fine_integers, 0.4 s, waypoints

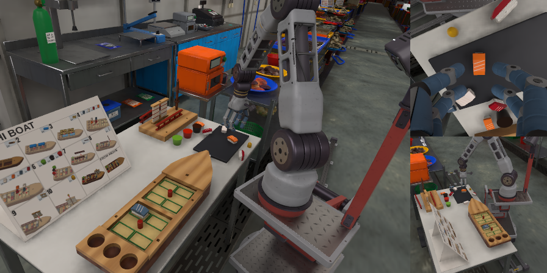R 78 -398 920, 0 1 -100, 100 -3 0, 38, tips 18 -27 146, 18 27 146, -18 27 146, -18 -27 146. Base. Camera 956 265 1507, -62 -59 -52, -73 68 10
7778,-39782,92016,-22480,-21909,-98,3778,1840,-2674,14649,1842,2704,14628,-1842,2716,14628,-1842,-2668,14641,0,0,0

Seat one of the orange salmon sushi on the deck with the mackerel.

7965,-39528,87277,-22479,-21905,-91,3796,1840,-2627,14647,1842,2712,14622,-1842,2724,14622,-1842,-2639,14633,3,-6,0
